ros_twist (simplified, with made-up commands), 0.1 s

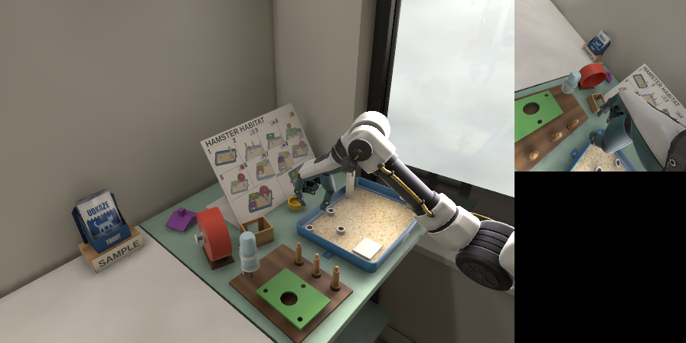R 557 -349 203, 3 1 -100, 98 18 4, 19, tips 16 23 124, 16 70 125, 6 44 74, -10 40 66, -21 39 60. Base. Camera 259 265 689, 52 -69 -50, -82 -56 -7

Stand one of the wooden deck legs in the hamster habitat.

twist: {linear: {x: 0.072, y: 0.045, z: -0.194}, angular: {x: 0.02, y: -0.06, z: 0.19}}
gripper: {position: 0.021}
thumb: {thumb_x: 0.000, thumb_y: 0.000, thumb_z: 0.000}
index: {index_x: 0.000, index_y: 0.000, index_z: 0.000}
middle: {middle_x: 0.000, middle_y: 0.000, middle_z: 0.000}
ring: {ring_x: 0.000, ring_y: 0.000, ring_z: 0.000}
little: {little_x: 0.000, little_y: 0.000, little_z: 0.000}
cmd_vel: {linear: {x: 0.000, y: 0.000}, angular: {z: 0.00}}
